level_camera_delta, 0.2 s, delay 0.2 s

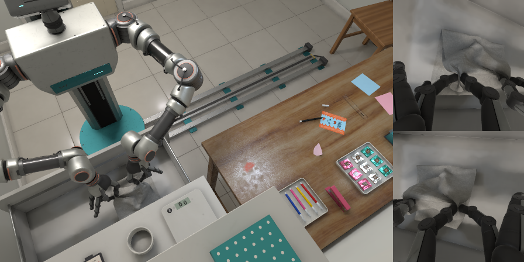R -346 1160 332, 30 94 -14, -73 13 -67, 0, tips 0 -10 145, 23 100 132, 0 7 145, -23 99 132. L -244 1163 401, -3 94 -33, -77 -23 -59, 1, tips 0 11 145, 23 -99 132, 0 -7 144, -23 -64 146. Base. Camera 1857, 1 87 49, 100 -1 0

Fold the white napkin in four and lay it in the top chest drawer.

R493505505501499501500t500503499i500503498m500494497r500500501 L489508507503483507499t500496499i500500500m500506497r500500500
